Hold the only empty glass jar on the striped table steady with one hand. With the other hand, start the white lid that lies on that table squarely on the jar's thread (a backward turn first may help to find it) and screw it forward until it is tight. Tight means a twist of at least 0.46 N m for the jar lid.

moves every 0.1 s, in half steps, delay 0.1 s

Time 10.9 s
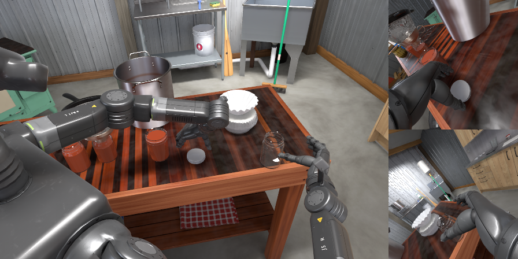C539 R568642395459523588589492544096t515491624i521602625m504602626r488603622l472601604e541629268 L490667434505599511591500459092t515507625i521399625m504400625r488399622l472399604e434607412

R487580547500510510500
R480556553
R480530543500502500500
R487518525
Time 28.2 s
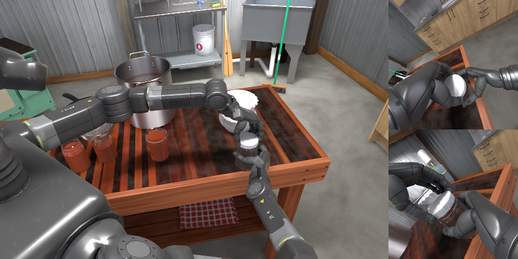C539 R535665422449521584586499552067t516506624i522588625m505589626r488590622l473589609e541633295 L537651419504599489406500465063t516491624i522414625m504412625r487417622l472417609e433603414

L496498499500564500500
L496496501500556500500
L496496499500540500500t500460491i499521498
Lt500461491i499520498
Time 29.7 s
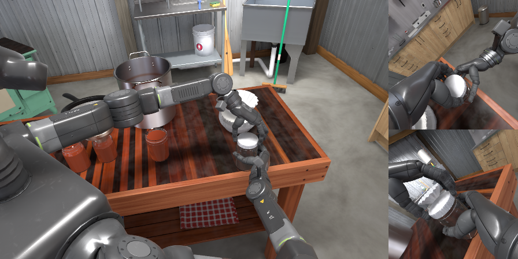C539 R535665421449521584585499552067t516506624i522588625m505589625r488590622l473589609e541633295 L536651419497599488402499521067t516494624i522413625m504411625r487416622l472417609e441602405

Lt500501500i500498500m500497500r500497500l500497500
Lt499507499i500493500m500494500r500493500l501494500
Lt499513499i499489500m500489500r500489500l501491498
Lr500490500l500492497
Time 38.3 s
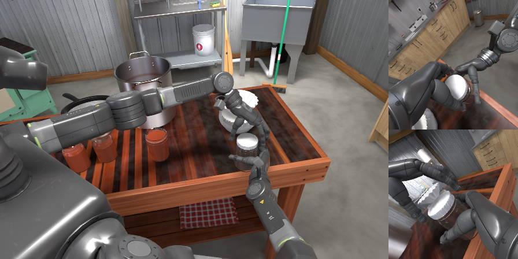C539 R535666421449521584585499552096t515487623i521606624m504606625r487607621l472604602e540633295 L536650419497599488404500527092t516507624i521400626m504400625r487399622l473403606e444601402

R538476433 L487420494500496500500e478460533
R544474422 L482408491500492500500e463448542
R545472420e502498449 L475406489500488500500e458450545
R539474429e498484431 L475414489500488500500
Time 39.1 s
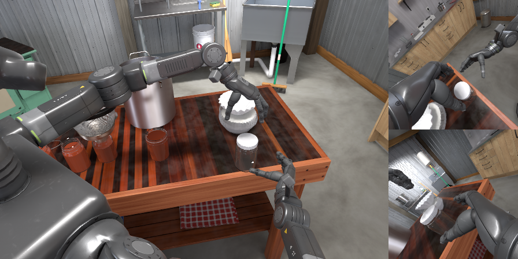C539 R548659399449521584585499552096t515487623i521606624m504606625r487607621l472604602e542628272 L531625416498599489402500518092t516507624i521400626m504400625r487399622l473403606e434587413

R496496499e502496500
Re500498502
hold
hold
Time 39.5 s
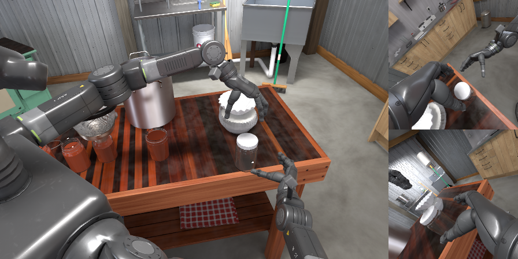C539 R549659397449521584585499552096t515487623i521606624m504606625r487607621l472604602e542626271 L531623416498599488402500518092t516507624i521400626m504400625r487399622l473403606e433587413

hold
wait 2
R496498501 L496500501
hold
hold
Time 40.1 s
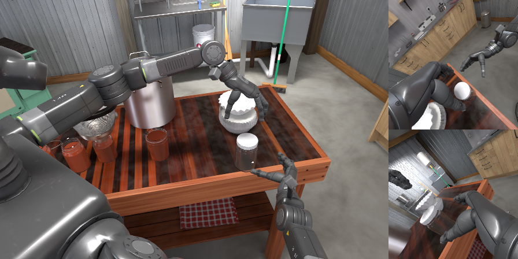C539 R549659397449521584585499552096t515487623i521606624m504606625r487607621l472604602e542626272 L531623416498599488402500518092t516507624i521400626m504400625r487399622l473403606e433587413

hold
hold
hold
hold
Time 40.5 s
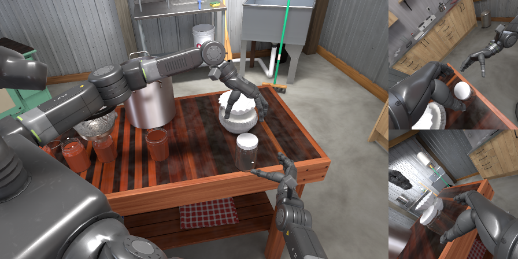C539 R549659397449521584585499552096t515487623i521606624m504606625r487607621l472604602e542626272 L531624417498599488402500518092t516507624i521400626m504400625r487399622l473403606e433587413

hold
hold
hold
hold
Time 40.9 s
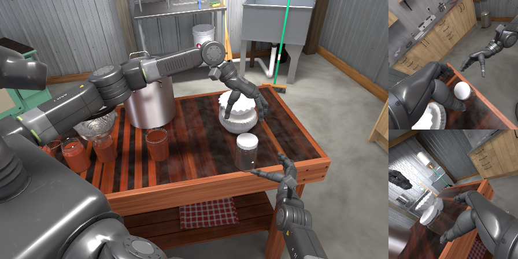C539 R549659397449521584585499552096t515487623i521606624m504606625r487607621l472604602e542626272 L531624417498599488402500518092t516507624i521400626m504400625r487399622l473403606e433587413

done
